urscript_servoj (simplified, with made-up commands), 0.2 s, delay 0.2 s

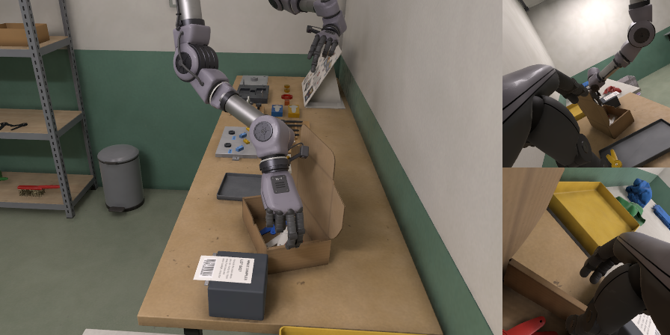R joints 10 12 61 -17 -43 52, 498 -447 923, 0 0 -100, 75 -66 0, 52, tips 15 13 125, 24 80 125, 5 81 126, -11 40 66, -27 38 60. L joints -34 44 135 99 -51 -60, 241 151 1150, 0 -58 -82, -34 77 -54, 96, tips 15 12 123, 26 -105 124, 5 -106 125, -11 -40 66, -27 -38 60. Torso joints 721. Base. Camera 865 -1132 1468, -50 74 -44, 83 56 0
right: servoj([0.1665, 0.2153, 1.0608, -0.2983, -0.7570, 0.9076])
right: rq_move(116)
right: set_thumb([0.015, 0.013, 0.125])
right: set_index([0.024, 0.080, 0.125])
right: set_middle([0.005, 0.081, 0.126])
right: set_ring([-0.011, 0.040, 0.066])
right: set_little([-0.027, 0.038, 0.060])
left: servoj([-0.5972, 0.7743, 2.3641, 1.7294, -0.8893, -1.0390])
left: rq_move(0)
left: set_thumb([0.015, 0.012, 0.123])
left: set_index([0.026, -0.105, 0.124])
left: set_middle([0.005, -0.106, 0.125])
left: set_ring([-0.011, -0.040, 0.066])
left: set_little([-0.027, -0.038, 0.060])
set_torso([0.721])
set_base([0.000, 0.000, 0.0000])

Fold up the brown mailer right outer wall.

right: servoj([0.1991, 0.2060, 0.9409, -0.3421, -0.6734, 0.9496])
right: rq_move(142)
right: set_thumb([0.015, 0.018, 0.125])
right: set_index([0.024, 0.075, 0.125])
right: set_middle([0.005, 0.075, 0.126])
right: set_ring([-0.012, 0.040, 0.065])
left: servoj([-0.5969, 0.7753, 2.3636, 1.7311, -0.8893, -1.0386])
set_base([0.000, 0.000, 0.0001])
